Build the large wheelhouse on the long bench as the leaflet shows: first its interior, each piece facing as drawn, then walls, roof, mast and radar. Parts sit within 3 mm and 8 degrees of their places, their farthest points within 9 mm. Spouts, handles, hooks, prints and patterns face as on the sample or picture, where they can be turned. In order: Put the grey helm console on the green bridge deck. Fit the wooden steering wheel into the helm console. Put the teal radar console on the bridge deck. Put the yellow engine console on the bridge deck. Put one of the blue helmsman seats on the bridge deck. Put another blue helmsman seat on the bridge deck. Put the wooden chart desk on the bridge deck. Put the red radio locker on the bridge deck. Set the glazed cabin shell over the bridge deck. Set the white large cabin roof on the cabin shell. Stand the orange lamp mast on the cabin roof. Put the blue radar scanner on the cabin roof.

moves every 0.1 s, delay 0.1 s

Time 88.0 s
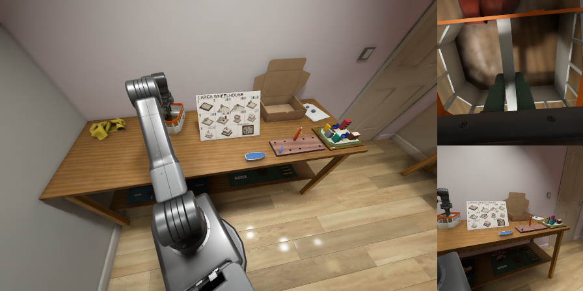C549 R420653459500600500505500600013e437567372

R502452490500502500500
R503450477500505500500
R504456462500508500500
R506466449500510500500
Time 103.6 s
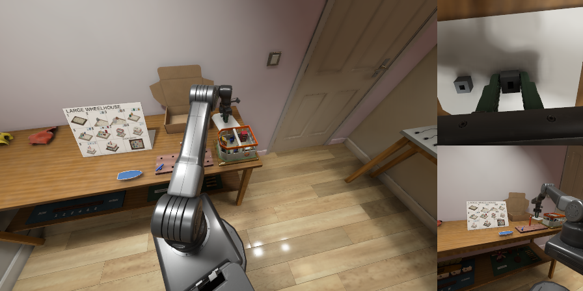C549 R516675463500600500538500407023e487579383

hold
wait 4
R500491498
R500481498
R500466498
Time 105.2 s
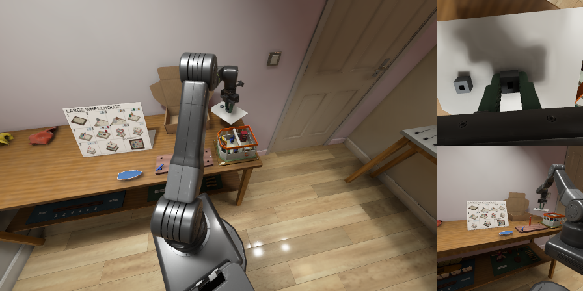C549 R521639439500600500577500436022e488541361

R513492441500467499500
R513491441500466499500
R512491442499467500500
R511494446499469500500
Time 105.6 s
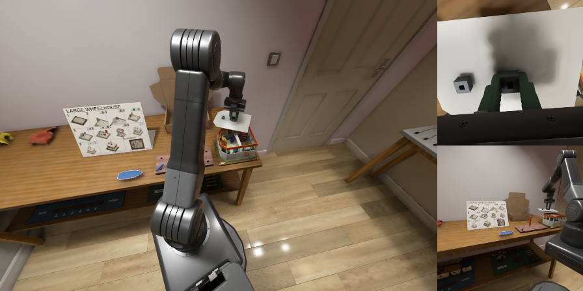C549 R526636417500600501597500476022e490530348

R510498451499472500500
R507504463499479500500
R505509476500486500500
R502510488500493500500
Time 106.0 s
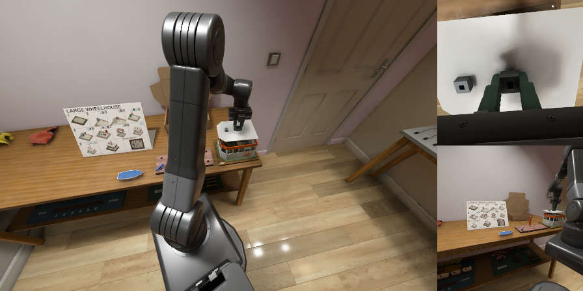C549 R529637398500600500599500514022e491521336

R500507495
R499503499500499499500
hold
R500499499500500500500
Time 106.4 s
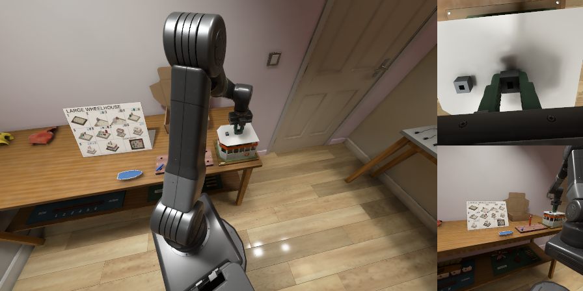C549 R530640396500600500598500518022e491521336

R500499499
R500500499
R499504499
R499508499
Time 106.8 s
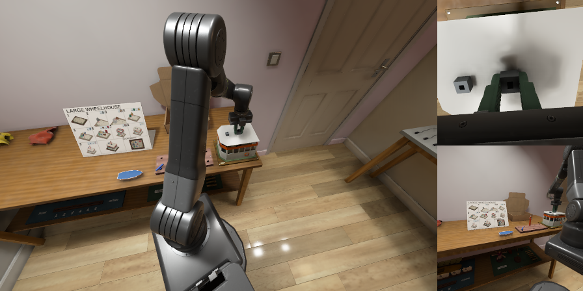C549 R530640396500600500598500518022e492522336

R500508499
R500506499
R499505499
R499506499
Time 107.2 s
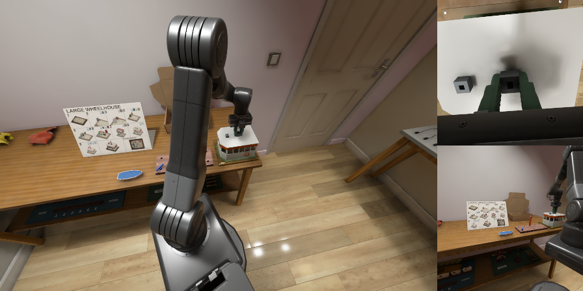C549 R530644396500600500598500518022e492523339

R500507498
R500508498
hold
R499506499
hold
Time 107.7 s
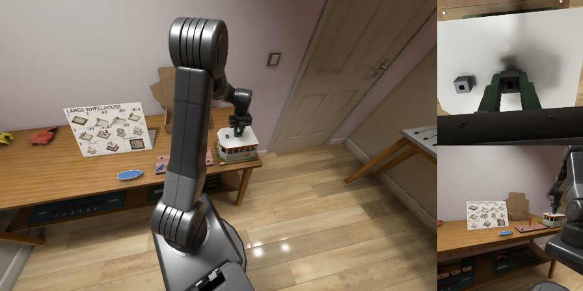C549 R530645396500600500598500518022e493524340

hold
R499503499
R499500499500500500515
hold
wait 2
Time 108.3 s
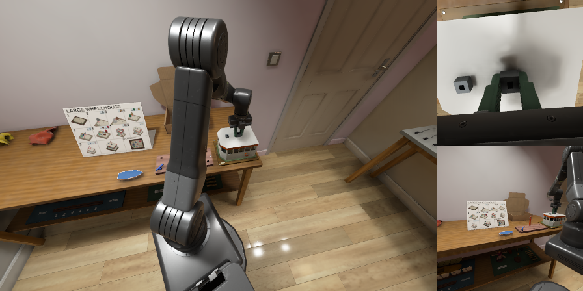C549 R530645396500600500598500518022e493523339

hold
hold
R499497499
R500491499
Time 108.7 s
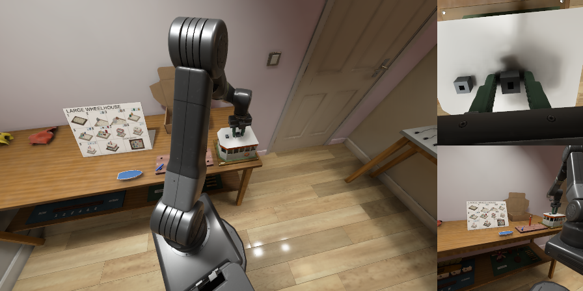C549 R530645396500600500598500518037e493523339

R498482499
R486472497
R472467494
R457477491
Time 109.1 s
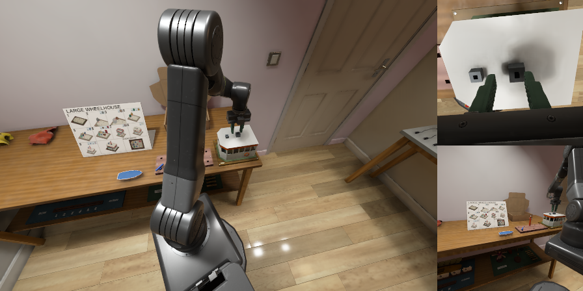C549 R526636395500600500598500518037e490520334

R446491490
R441500490
R441503490500500500486
R441505489
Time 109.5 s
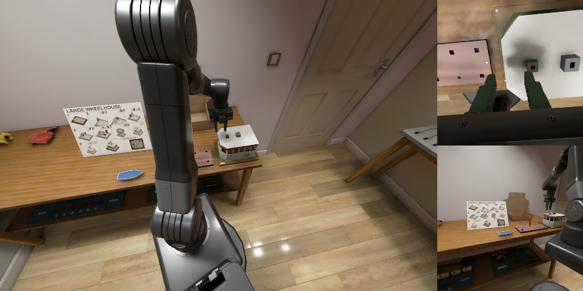C549 R499633391501600500598499518037e476514324

R440505489
R440505489
R441505490
R442507490
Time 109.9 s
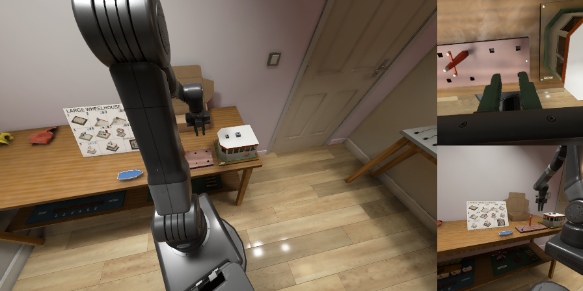C549 R476635387501600500598499518023e469512321

R444509490
R456513492
R471516495
R485513497
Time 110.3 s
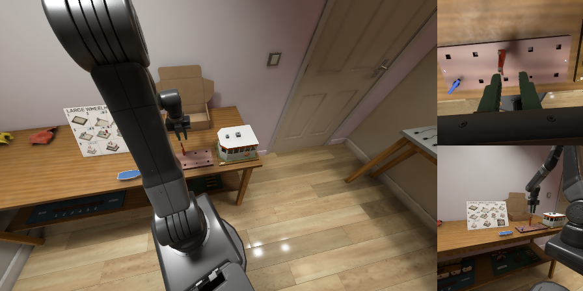C549 R453641384501600500598499518023e458514322

R495508498
R499504499
hold
hold
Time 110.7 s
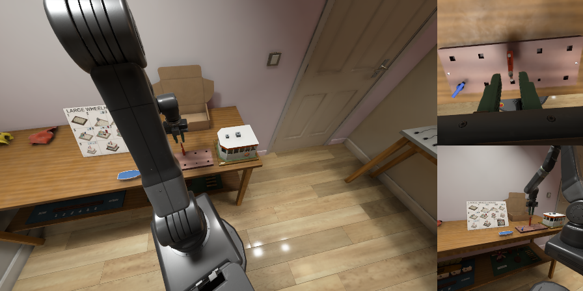C549 R452643383501600500598499518023e457514323

hold
hold
R501499500
hold
R501500499
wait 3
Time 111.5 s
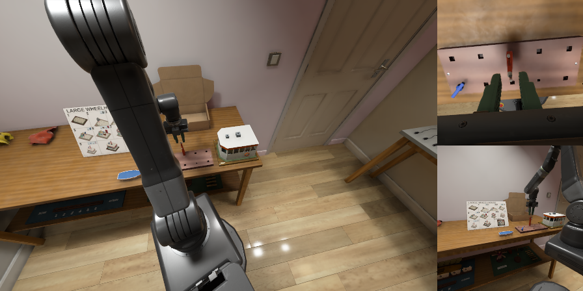C549 R452643384500600500598500518023e457514323

R500507499
R500517499
R500527500
R500533500
R500532499
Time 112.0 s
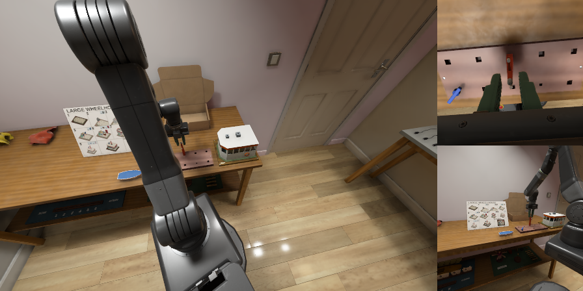C549 R452652384501600500598500518023e454519332

R500525499
R500516499
R501509499
hold
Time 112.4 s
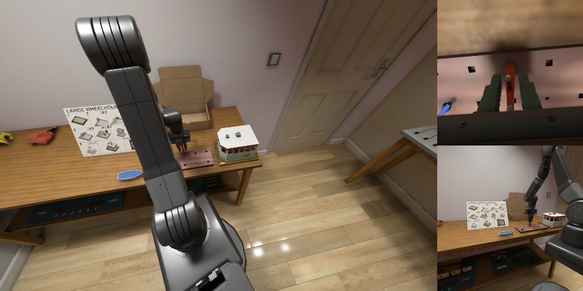C549 R452662384501600500598500518023e452523338

R500500499
R500499499500500501477
hold
hold
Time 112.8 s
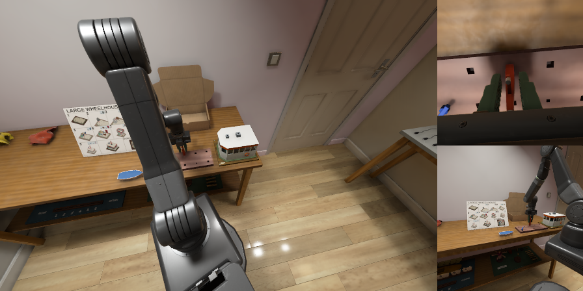C549 R452663384500600500598500518023e452524339

hold
hold
hold
hold
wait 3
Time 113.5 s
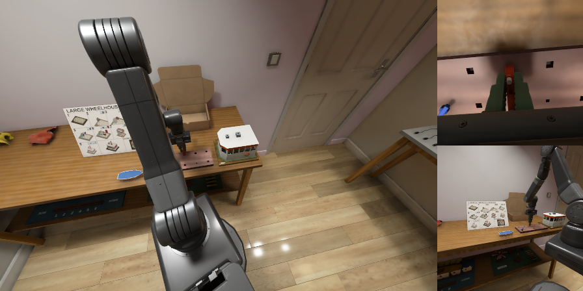C549 R452663384500600500598500518010e452524339

R499499498
hold
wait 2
R499491499
R499483499
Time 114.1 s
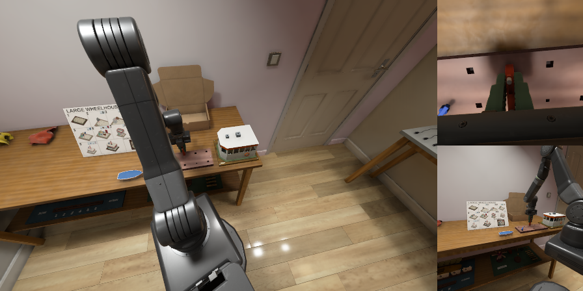C549 R452663384500600500598500518010e452523337

R499475499
R501470499
R509464500
R520460502
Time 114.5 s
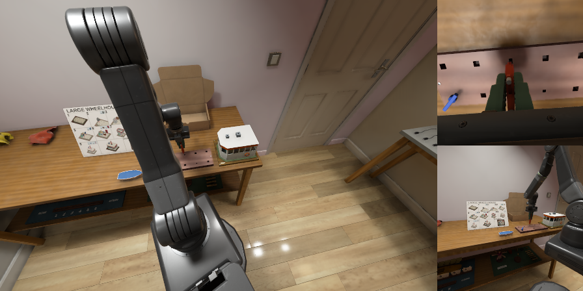C549 R452651384500600500598500518010e457517328

R535463505
R549469508
R557477509
R560481509
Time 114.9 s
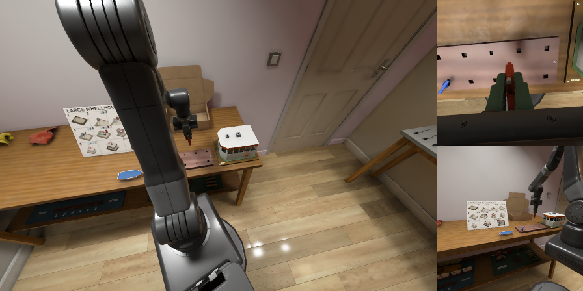C549 R467637386499600500598501518010e465513321

R560483509
R560483510
R561483510
R561484510
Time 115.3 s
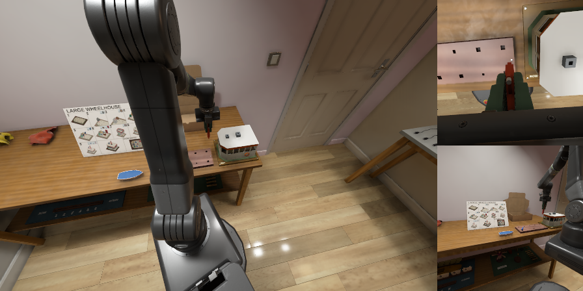C549 R493629390499600500598501518010e474512321

R560485509
R558487509
R549495508
R536504506
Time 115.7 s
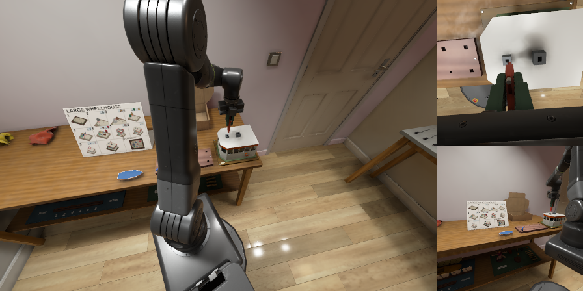C549 R522622395499600500598501518010e486515326

R519507503
R506507500
R500504499501500499500
hold
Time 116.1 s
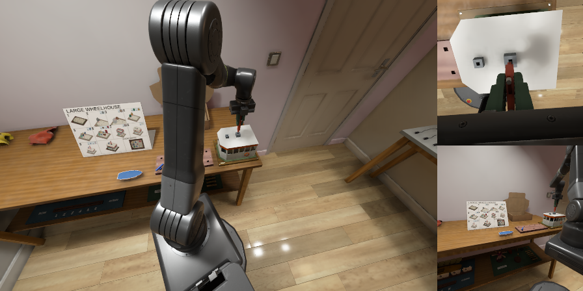C549 R530625396499600500598501518010e489517329

hold
hold
R500503499500500499500
R500507499500500498500
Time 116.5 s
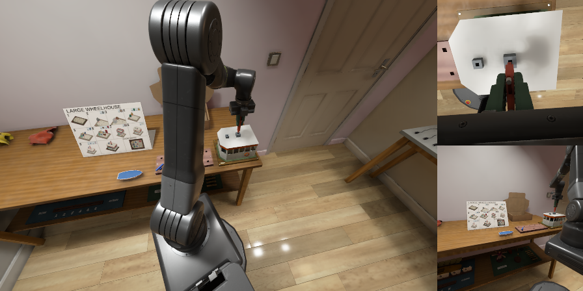C549 R530626396501600500598499518010e489517329

R499507499
R499506500
R500507499
R500509499
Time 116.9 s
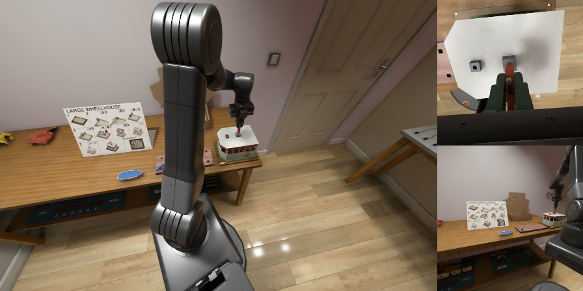C549 R530628396502600500598498518010e489518330

R500510499
R500510499
hold
hold
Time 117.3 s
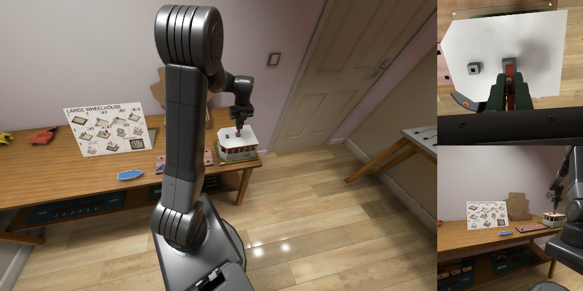C549 R530631396502600500598498518010e490519332

R499502499
R499501499500500500516
R500500499
hold
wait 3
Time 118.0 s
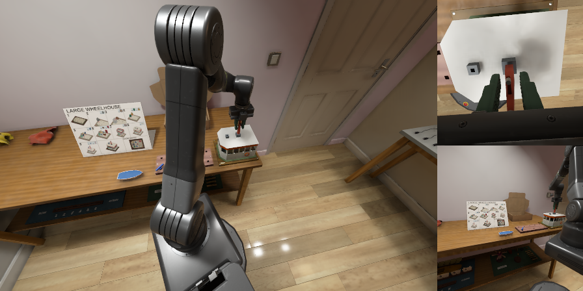C549 R530631396501600500598499518026e490519332

R499498499
R499491499
R499482499
R499471499
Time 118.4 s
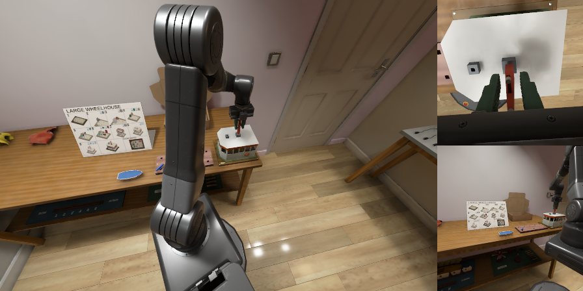C549 R530629396502600500598498518026e489517330

R499462499
R495458497500499500500
R487460495500497500500
R470478489500494500500
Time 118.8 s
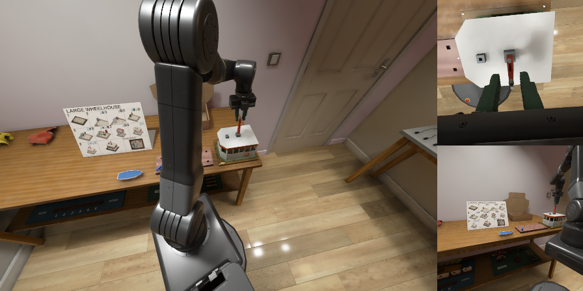C549 R529614396502600500598498519026e487514324

R454500483500491500500
R448515481500489500500
R448522481500489500539
R449525482499490501500
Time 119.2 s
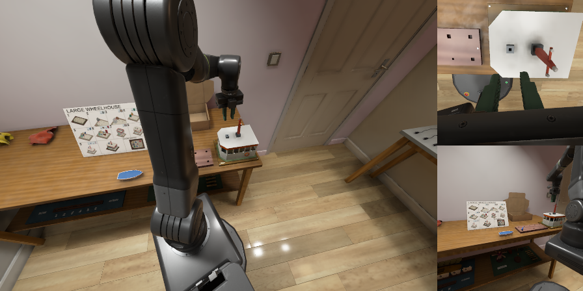C549 R509613389502600501594498533026e477509313

R449525482499490501500
R449525481500489501500
R449525481500489501500
R450524482500490501500
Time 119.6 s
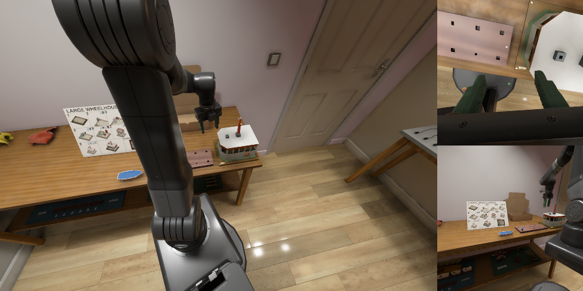C549 R486625381501600500588499548065e471509310

R450524482500490501500
R449525482500489501500
R449525482500489501500
R449525482500490501500
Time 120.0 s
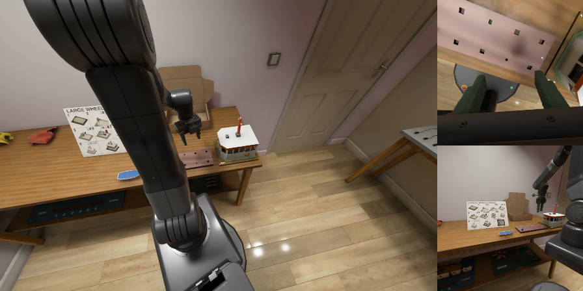C549 R467635375501600500580499560065e466509311

R449525482500490501500
R449525482500489501500
R450525483500489501500
R452526483500490501500
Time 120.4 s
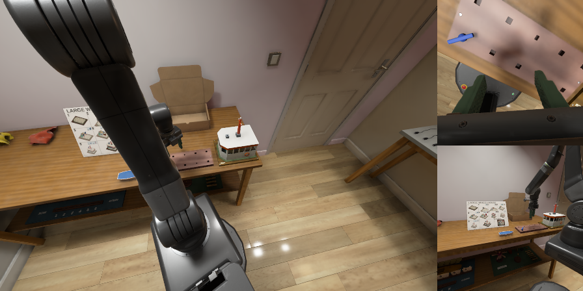C549 R444646367501600500569499572065e454512315

R456528484500491501500
R467526489500493501500
R479523493499496501500
R490516497499498501500
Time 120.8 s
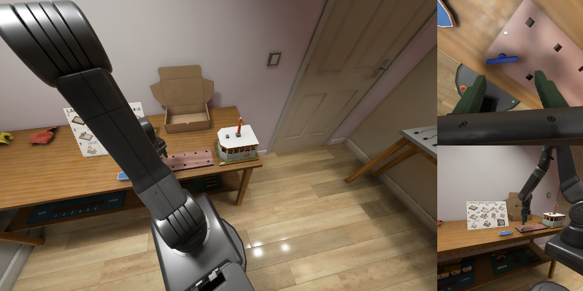C549 R425659360501600500558499582065e437519321

R496509499
hold
hold
R501500500
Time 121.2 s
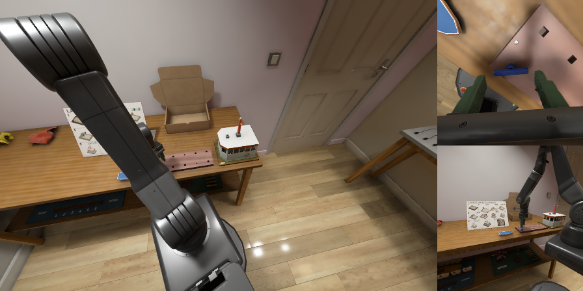C549 R423663360500600500557500582065e435520322

hold
hold
R501505499
R501510500
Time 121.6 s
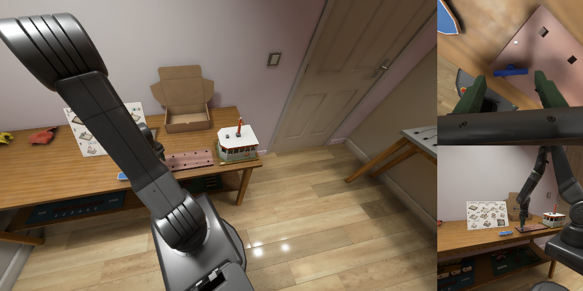C549 R423663360500600500557500582065e434521323

R500513500
R500513500
R501510499
R501506499501500500500
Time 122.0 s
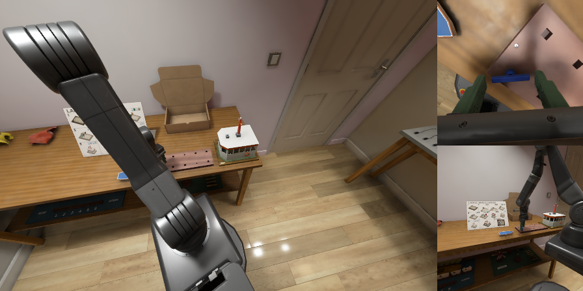C549 R423669360500600500557500582065e431525327

hold
hold
hold
R500499500500500500460
R500499500500500500460
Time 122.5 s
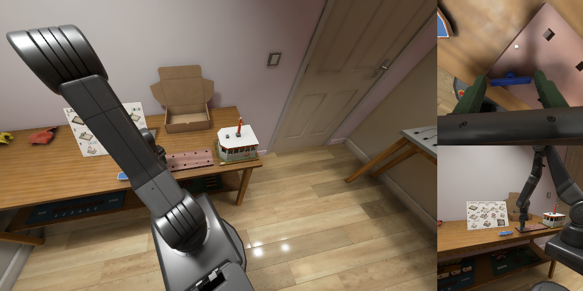C549 R423670360500600500557500582065e430525327

R501500499500500500460
R501500499500500500460
R501500499500500500490
R501500499500500500490
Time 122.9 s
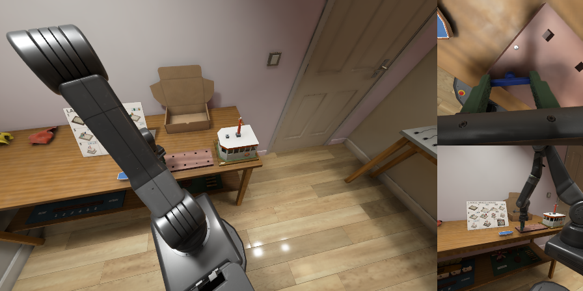C549 R423670360500600500557500582051e430525327

R501498499500500500490
R501493499
R501491499
hold
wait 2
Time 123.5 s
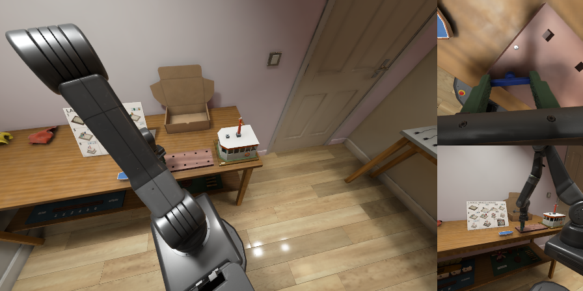C549 R423670359500600500557500582051e431525327

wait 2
R501490499
R501489499
hold
R501488499
R501487499
hold
R501486499
R501485499
hold
R501484499
hold
R501483499
R501482499
hold
R501481499
hold
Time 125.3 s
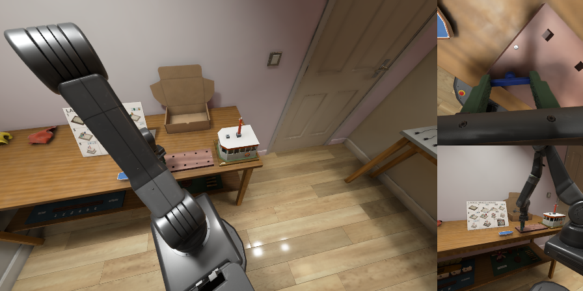C549 R423670359500600501557500582051e432524326

R501480499
R501480499
R501480499
R501480499
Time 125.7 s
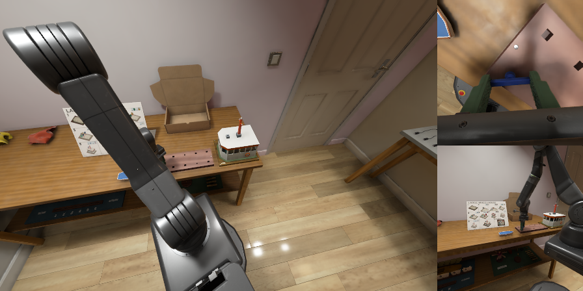C549 R423669359500600501557500582051e432524325

R501480499
hold
hold
hold
hold
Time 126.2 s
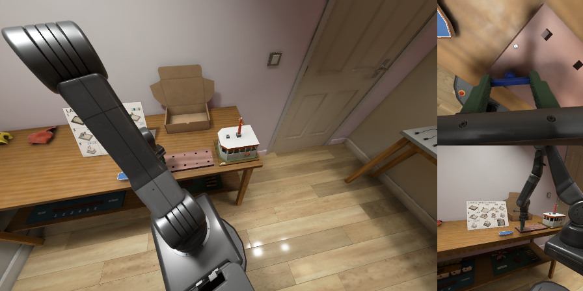C549 R423668359500600501557500582051e433523325

R501466499
hold
R501483499500500500500
hold
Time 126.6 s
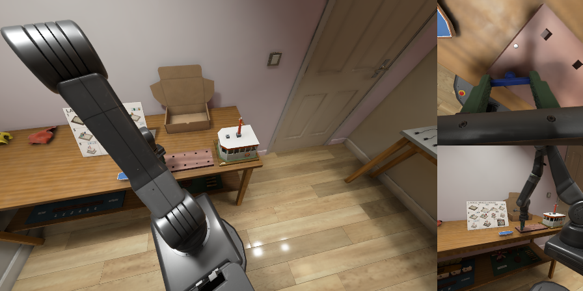C549 R423668359499600501557500582051e433523325

hold
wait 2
R501485499500501500500
R501487499500502500500
R501487499499503499500
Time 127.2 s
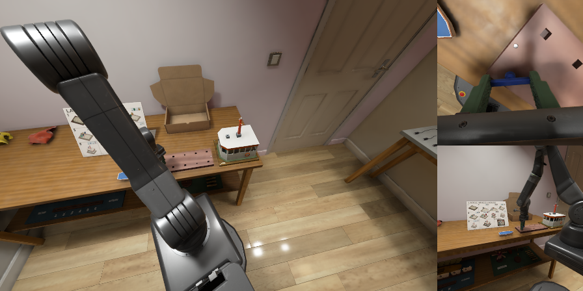C549 R423668359499600502558499582051e433523325

R501487499499503499500
R501487499499504500500
R501487499500506500500
R501488499500508500500
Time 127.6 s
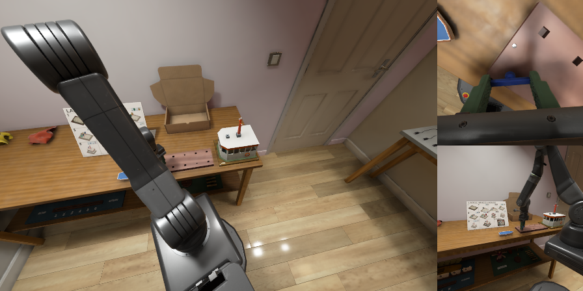C549 R423668359499600501562500578051e433523325

R501488499499509500500
R501488499499511500500
R501488499500513499500
R501488498500515499500
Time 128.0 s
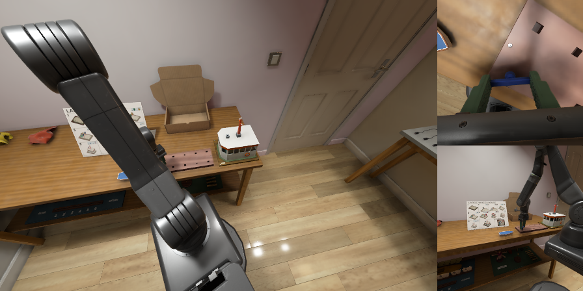C549 R423668359499600501573500568051e433523325

R501488499499516500500
R501489499499516500500
R501489498499516500500
R501489498500516500500
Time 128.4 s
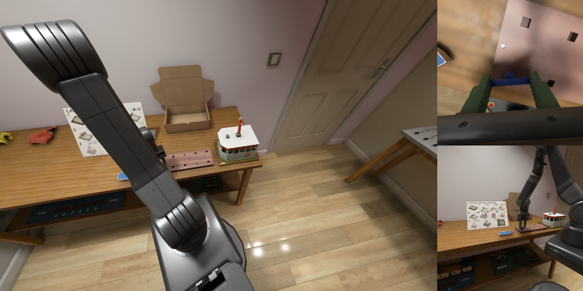C549 R423668359499600501588500547051e433523325

R501489498499516500500
R501489499499516500500
R501489498499515500500
R501489498499511500500
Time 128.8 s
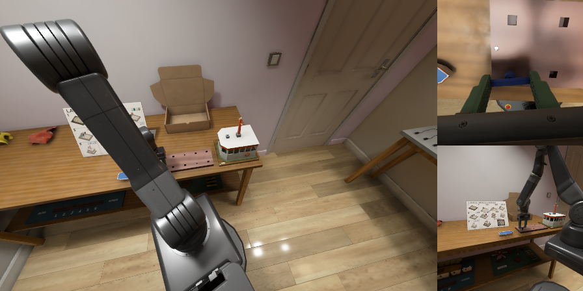C549 R423667359499600501596500527051e433523325

R501492499500508500500
R500500501
R500508500
hold
